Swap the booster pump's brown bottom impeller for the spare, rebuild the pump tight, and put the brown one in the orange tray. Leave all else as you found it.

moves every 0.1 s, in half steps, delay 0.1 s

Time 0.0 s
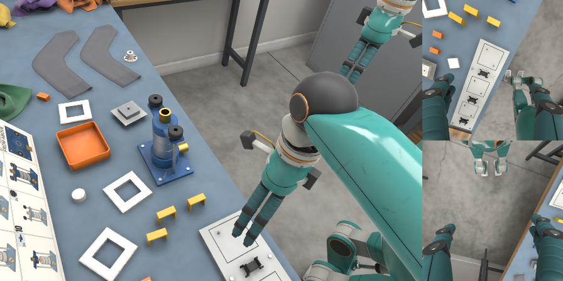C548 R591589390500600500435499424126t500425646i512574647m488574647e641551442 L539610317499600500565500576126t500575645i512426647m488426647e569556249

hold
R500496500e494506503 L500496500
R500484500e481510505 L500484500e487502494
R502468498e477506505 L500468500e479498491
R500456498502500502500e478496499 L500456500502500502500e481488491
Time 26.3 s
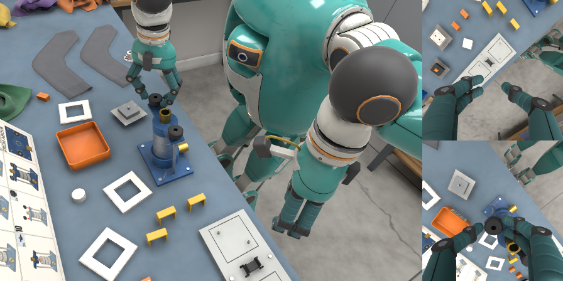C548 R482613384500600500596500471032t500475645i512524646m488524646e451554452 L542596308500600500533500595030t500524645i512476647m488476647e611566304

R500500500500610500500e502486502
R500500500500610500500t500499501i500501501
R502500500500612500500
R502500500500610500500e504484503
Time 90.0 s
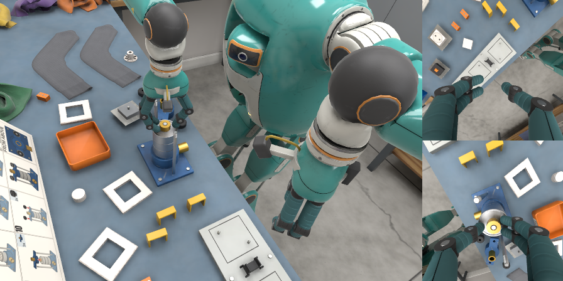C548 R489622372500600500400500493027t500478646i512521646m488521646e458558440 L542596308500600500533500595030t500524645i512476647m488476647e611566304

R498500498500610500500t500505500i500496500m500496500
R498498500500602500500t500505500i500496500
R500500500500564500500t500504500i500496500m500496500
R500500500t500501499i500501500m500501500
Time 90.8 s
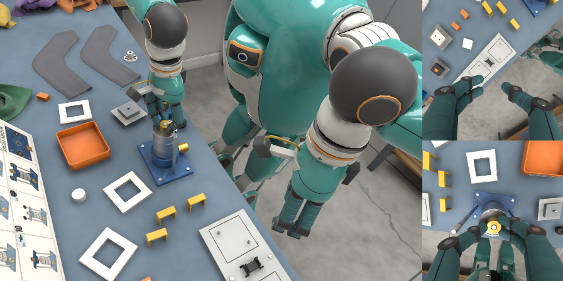C548 R489622371500600500434500575016t500484645i512516646m488517646e458556439 L542596308500600500533500595030t500524645i512476647m488476647e611566304

R500498502500454500500t500523489i500483494m500483494
R500498502500412500500t500522490i500484494m500484494e500502500
R500498502500392500500
R500498502500390500500t500523488i500482492m500483493
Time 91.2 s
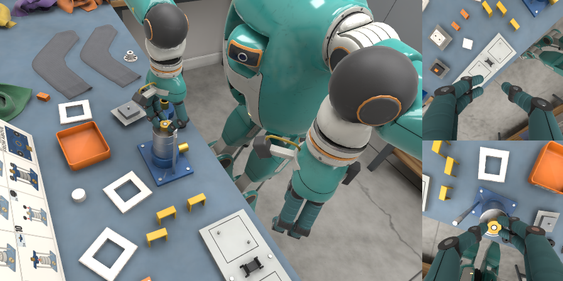C548 R489622371500600500412500548015t500484644i512516646m488516646e458557439 L542596308500600500533500595030t500524645i512476647m488476647e611566304

R500498502500390500500t500522489i500484493m500484493
R498498502500390500500m500484494e498504502
R498498502500390500500t500521490
R498498500500388500500t500523488i500483493m500483493
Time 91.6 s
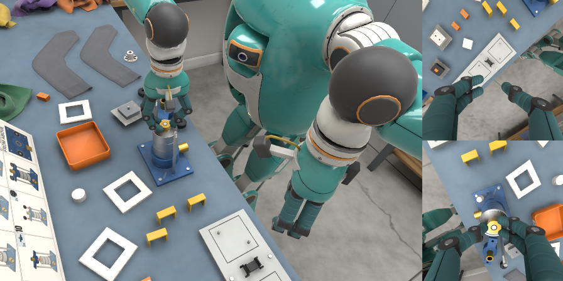C548 R489622372500600500405500468015t500484645i512515646m488516645e458559440 L542596308500600500533500595030t500524645i512476647m488476647e611566304

R498498500500388498500t500526487i500481492m500481492e500504502
R498498500500390498500t500529484i500478490m500479490
R498498500500390500500t500530483i500477489m500478490
R498498498500388500500t500529483
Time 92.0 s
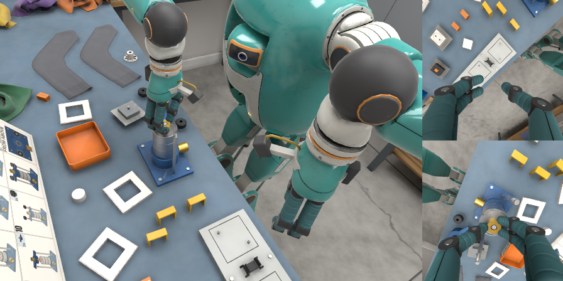C548 R489622372500600500460500408014t500484645i512515646m488516645e457560440 L542596308500600500533500595030t500524645i512476647m488476647e611566304

R498498498500388500500t500529484i500478490e500502500
R498498498500388498500
R498498498500388498500
R501498496500390500500e500502498
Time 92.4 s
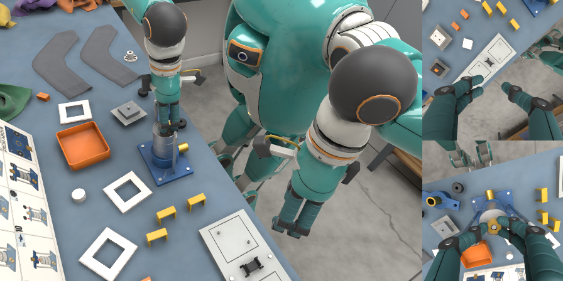C548 R488622372500600500542500409014t500484645i512515646m488516645e457562440 L542596308500600500533500595030t500524645i512476647m488476647e611566304

R501498496500390500500
R501498496500388500500
R501498496500388500500e502500498
R503498496500390500500
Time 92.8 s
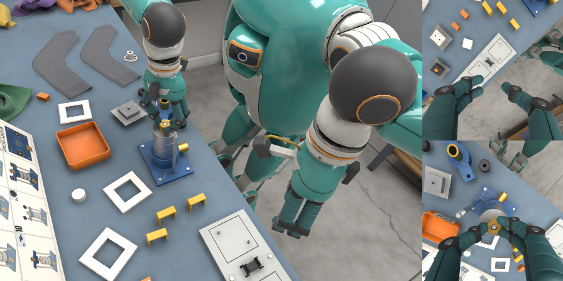C548 R488622372500600500595500470014t500484645i512515646m488516645e457563440 L542596308500600500533500595030t500524645i512476647m488476647e611566304

R502498498500390500500
R502498498500388498500e500500500
R502498498500388500500t500526486i500480491m500481492
R502498498500388500500t500520491i500485494m500485495
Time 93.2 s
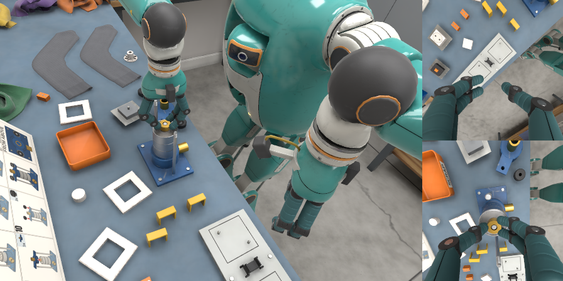C548 R488622371500600500587500550014t500485645i512515646m488516645e457563439 L542596308500600500533500595030t500524645i512476647m488476647e611566304

R504498499500388500500t500519491m500486495
R502498500500390500500t500515494i500489496m500489496e500498500
R502498500500390498500t500505498i500496498m500496498
R502498500500404500500t500499500i500501500m500501500
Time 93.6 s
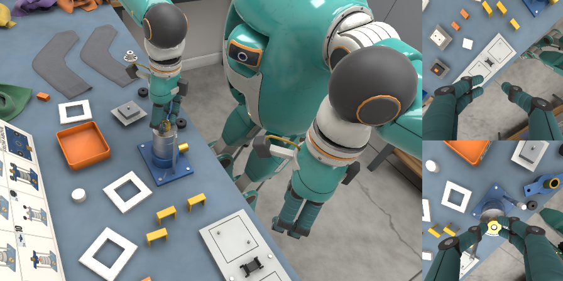C548 R488622371500600500521500598015t500484645i512516646m488516646e458564439 L542596308500600500533500595030t500524645i512476647m488476647e611566304

R502500500500482500500t500498500i500502500m500502500
R500500500500566500500t500497500i500502500m500503500e500494502
R498500502500602500500i500502500
R498500502500610500500m500501500
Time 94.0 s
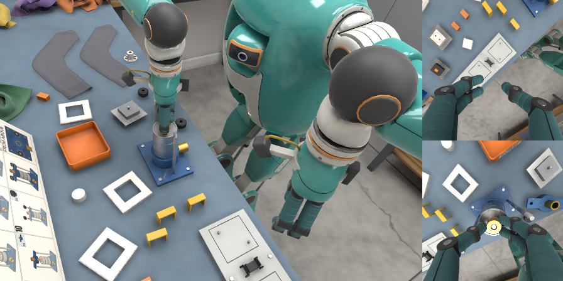C548 R489622371500600500505500600020t500481645i512518646m488519646e458564439 L542596308500600500533500595030t500524645i512476647m488476647e611566304

R498500500500612500500
R498500500500610500500t500499500i500501500e500494500
R500500502500610500500t500498500i500501500m500501500
R500500502500612502500i500501500
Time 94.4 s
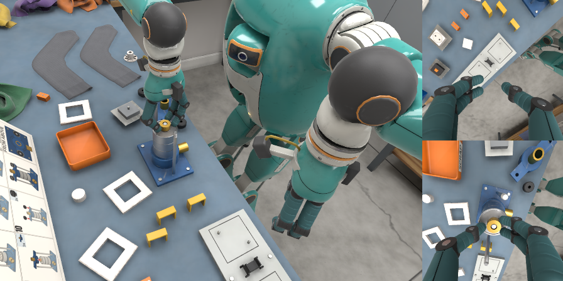C548 R488622371500600500577500564023t500480645i512520646m488520646e457563439 L542596308500600500533500595030t500524645i512476647m488476647e611566304

R500500502500612500500t500498500i500501500
R500500502500610500500e500494500
R500500502502610500500i500501500
R500500500500610500500m500501500
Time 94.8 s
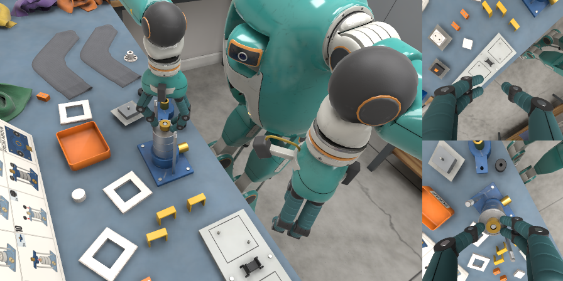C548 R488622372500600500599500485026t500478645i512521646m488521646e457563440 L542596308500600500533500595030t500524645i512476647m488476647e611566304

R502500500500610500500e500494500
R502500502500612500500
R500498500500612500500
R500500500500610500500
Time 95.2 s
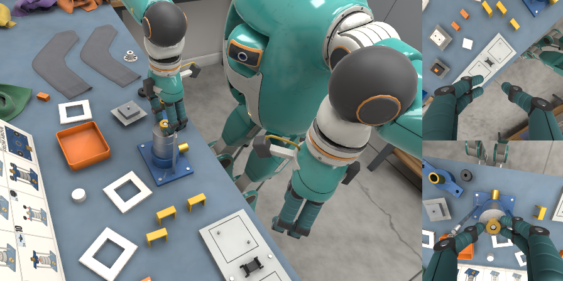C548 R488622372500600500555500417027t500478645i512521646m488521646e457562440 L542596308500600500533500595030t500524645i512476647m488476647e611566304

R502500500500610500500e500490500
R502500500500610500500
R500500500500612500500
R500500498500612500500
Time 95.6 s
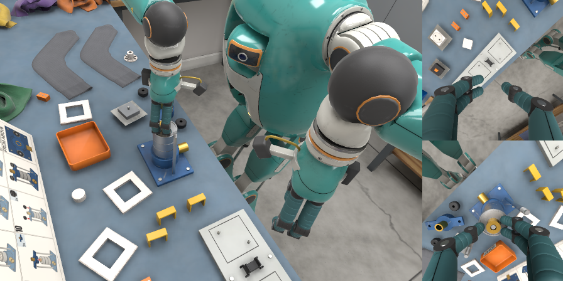C548 R489622372500600500476500403027t500478645i512521646m488521646e457560440 L542596308500600500533500595030t500524645i512476647m488476647e611566304

R500500498500610500500e502490498
R502500498500610500500
R502498500500610500500
R500500500502610500500
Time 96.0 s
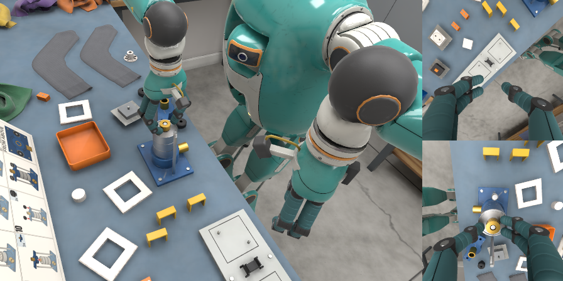C548 R489622372500600499412500453027t500478645i512521646m488521646e457559440 L542596308500600500533500595030t500524645i512476647m488476647e611566304

R498500498502612500500e504488499
R500500498500612502500t500503500i500497500m500497500
R500500498500610502500t500504500i500496500
R500502500500602500500t500504500m500496500
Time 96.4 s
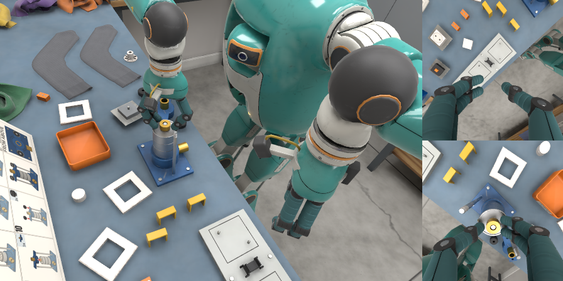C548 R489622371500600500406500534026t500478645i512521646m488521646e458557439 L542596308500600500533500595030t500524645i512476647m488476647e611565304

R500500500500566500500t500504500i500496500m500496500
Rt500504500i500496500
R500500500t500501500i500501500m500501500
R500500500500500500500t500512495i500491497m500492497
